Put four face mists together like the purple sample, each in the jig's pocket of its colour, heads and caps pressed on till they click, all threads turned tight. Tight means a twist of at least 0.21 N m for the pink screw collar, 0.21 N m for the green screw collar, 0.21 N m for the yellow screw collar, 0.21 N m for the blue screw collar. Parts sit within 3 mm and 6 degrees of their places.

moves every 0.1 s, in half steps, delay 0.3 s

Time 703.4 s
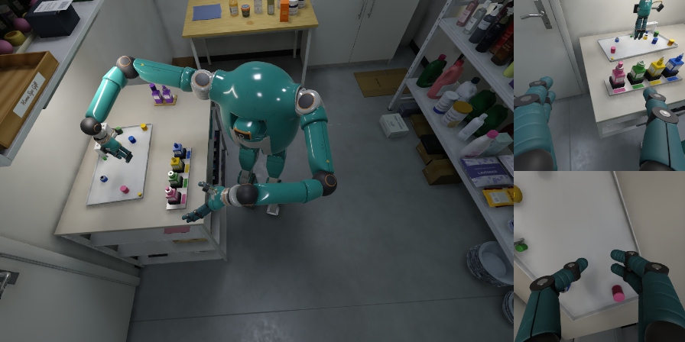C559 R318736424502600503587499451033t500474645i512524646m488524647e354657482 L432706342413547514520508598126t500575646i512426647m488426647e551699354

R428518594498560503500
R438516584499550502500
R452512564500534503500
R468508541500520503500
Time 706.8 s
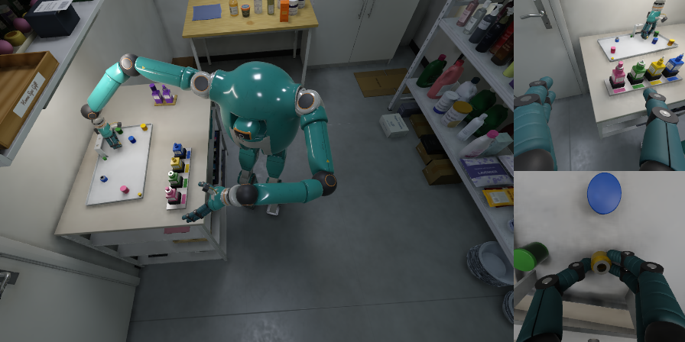C559 R296751453500600500540500408021t500481645i512519646m488519647e354659486 L432706342413547514520508598126t500575646i512426647m488426647e551699354

R581462462500440500500
R593464456500422500500e519476538
R597466453501410498500
R592468453500408497500i500489496
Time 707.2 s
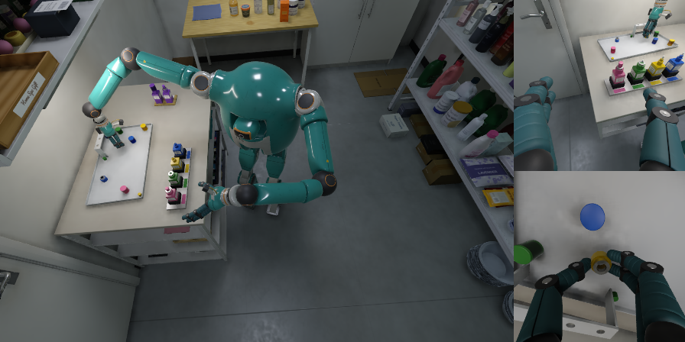C559 R310743446499600500570501428021t500481645i512519646m488519647e357653493 L432706342413547514520508598126t500575646i512426647m488426647e551699354

R589470458501408498500
R585470460500410500500t500516494i500487495m500486495
R583470459498408499500t500514495i500489496m500487496
R582472460500406497500
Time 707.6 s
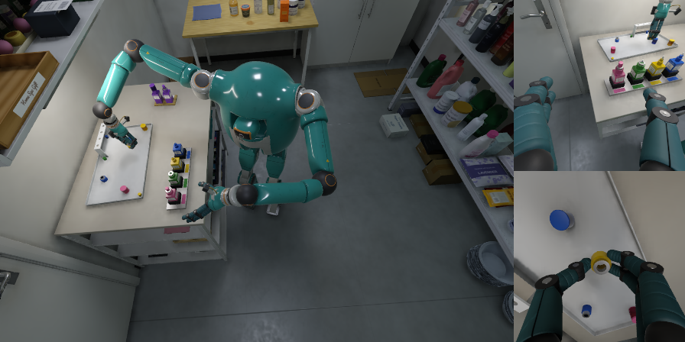C559 R328737438499600500598501481021t500481645i512519646m488519647e360650499 L432706342413547514520508598126t500575646i512426647m488426647e551699354

R581474462501406498500
R582472460500408500500
R582472460500410500500
R585470460501408498500
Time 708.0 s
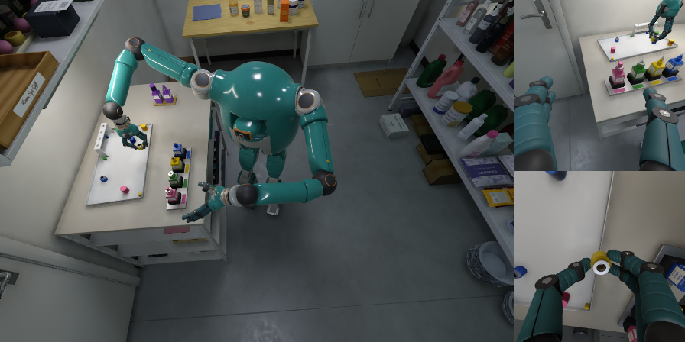C559 R346730430499600500587501550021t500481645i512518646m488519647e361649499 L432706342413547514520508598126t500575646i512426647m488426647e551699354

R587470456500408497500
R593468456498408499500
R597468453500412500500
R592472457501424498500
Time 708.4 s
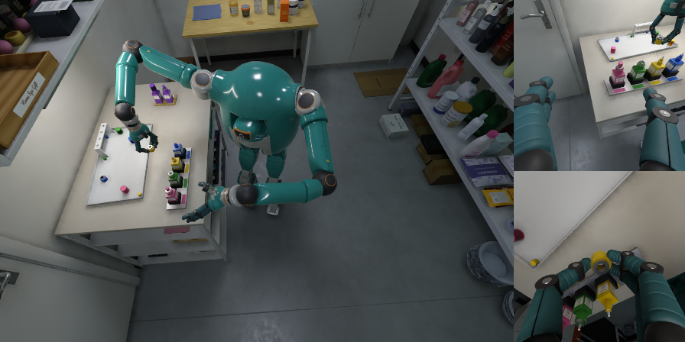C559 R367723420500600500526500596021t500481645i512518646m488519647e358650493 L432706342413547514520508598126t500575646i512426647m488426647e551699354

R579480461501440498500
R556496473498464499500e492504453
R533510484498484499500e496500470
R515510493498494499500
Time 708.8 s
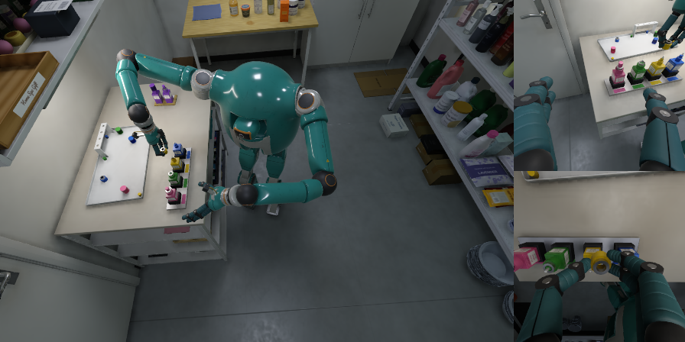C559 R384718412499600501478499597021t500481645i512518646m488519647e354653479 L432706342413547514520508598126t500575646i512426647m488426647e551699354

hold
hold
hold
hold
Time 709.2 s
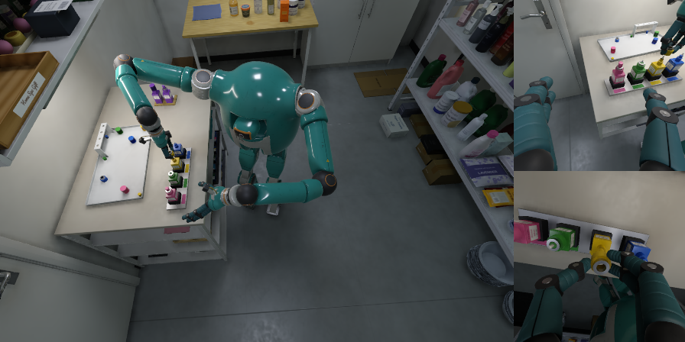C559 R388719409500600500470500595021t500481645i512518646m488519647e354653475 L432706342413547514520508598126t500575646i512426647m488426647e551699354

R499512502
R496526502
R499532502
R500528500
R500518500
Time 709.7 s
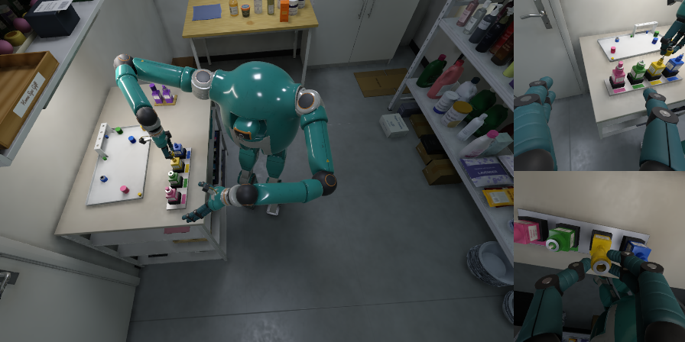C559 R388722410500600500470500595021t500481645i512518646m488519647e354654475 L432706342413547514520508598126t500575646i512426647m488426647e551699354

hold
hold
hold
R500500500
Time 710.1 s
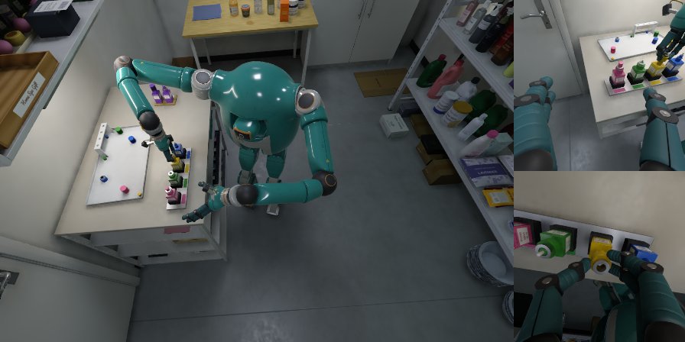C559 R388726410500600500470500595021t500481645i512518646m488519647e353655475 L432706342413547514520508598126t500575646i512426647m488426647e551699354

R500504500
R500506500
R500506500
R500506500
R500508500
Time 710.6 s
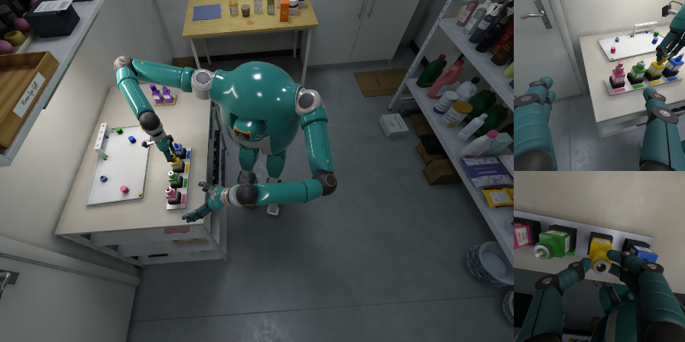C559 R388727410500600500470500595021t500481645i512518646m488519647e353655475 L432706342413547514520508598126t500575646i512426647m488426647e551699354

R500512500
R500500500t500517494i500486495m500485495
hold
hold
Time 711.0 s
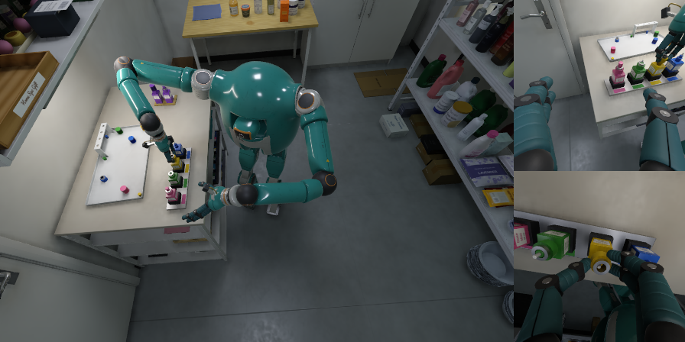C559 R388728410500600499470501595020t500482645i512518646m488519647e353655474 L432706342413547514520508598126t500575646i512426647m488426647e551699354

R500500500t500517493m500485494
hold
hold
R500498500t500514495i500489496m500488496
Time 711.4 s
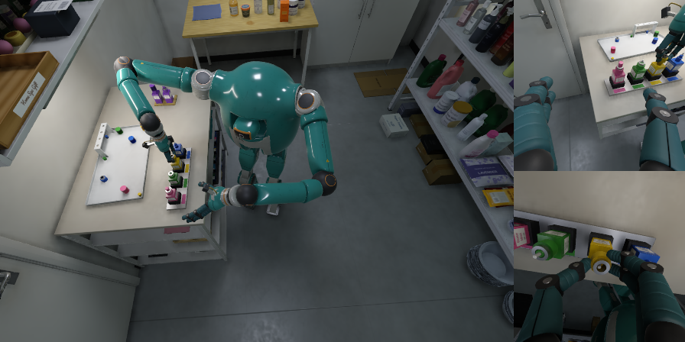C559 R388728410500600499470501595020t500481645i512518646m488519647e353655474 L432706342413547514520508598126t500575646i512426647m488426647e551699354

R500496500
R500496500
R501496498
hold
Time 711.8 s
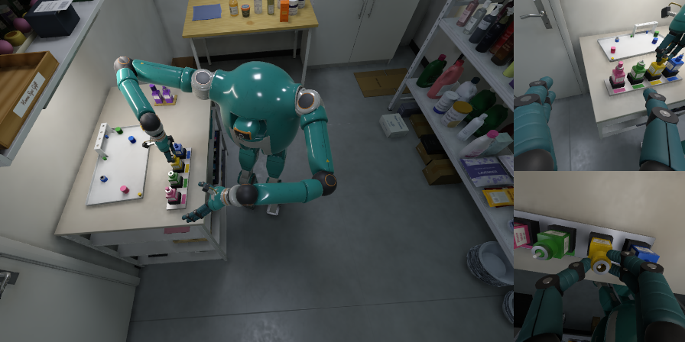C559 R388727410500600499470500595020t500481645i512518646m488519646e353655475 L432706342413547514520508598126t500575646i512426647m488426647e551699354

hold
R500502500502500501500
R500504500
R500506500
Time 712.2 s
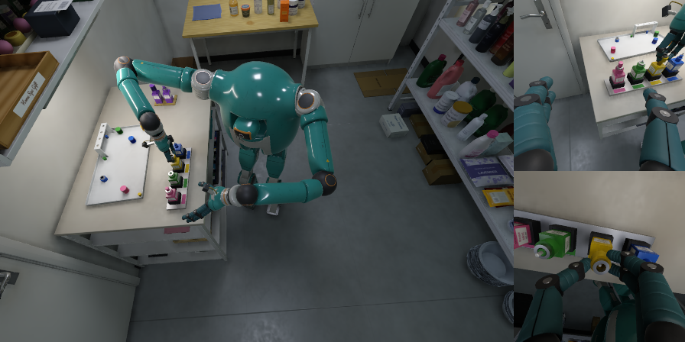C559 R388727410500600500470500595020t500481645i512518646m488519646e353655474 L432706342413547514520508598126t500575646i512426647m488426647e551699354

R500510500
R500512500
R500510500
R500500500t500516494i500488496m500487496
